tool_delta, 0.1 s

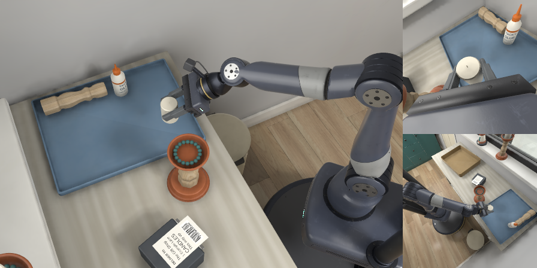R -76 948 659, -81 58 -10, -12 0 99, 47. Base. Camera 1080, 2 85 52, 100 -2 0

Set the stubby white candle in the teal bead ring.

R526476462509500495490
